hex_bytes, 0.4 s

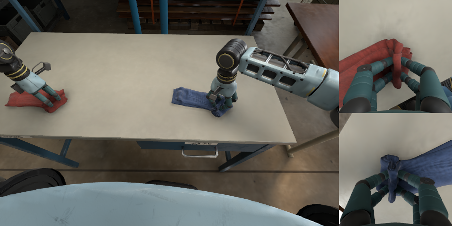R 202 506 335, 12 99 -9, -77 15 61, 8, tips 19 -15 129, 19 10 128, -19 4 127, -19 -19 129. L -480 505 351, 12 99 -7, 84 -14 -52, 8, tips 19 14 129, 19 -10 128, -19 -10 128, -19 15 129. Base. Head 7 60. Camera 1346, 0 87 50, 100 0 0

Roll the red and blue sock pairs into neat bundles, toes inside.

7FE8286F35D78067BAFFF8008147F68007E77FA8007ED7FD8008128007FF7D9708A317F97E7FFF800800800800800800800800800800800800800800800800800
